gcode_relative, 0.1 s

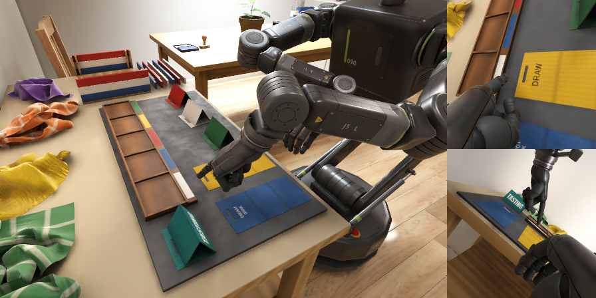R 429 100 740, 46 9 -88, 86 18 47, 34, tips 15 22 124, 21 71 125, 4 72 126, -12 72 122, -28 74 109. L 682 191 779, -17 18 -97, -66 71 25, 0, tips 26 -83 87, 27 -144 97, 5 -40 64, -10 -38 58, -21 -38 54. Base. Camera 915 515 1162, -41 -71 -58, -87 49 2

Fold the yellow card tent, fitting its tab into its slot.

T1 G91 G1 X0.2 Y-1.9 Z0.1 A0.0 B0.0 C0.0 S33.8
T2 G91 G1 X0.2 Y-1.9 Z0.3 A0.1 B0.0 C0.0 S0.0
M100 (base) 0.0 -1.5 -0.1
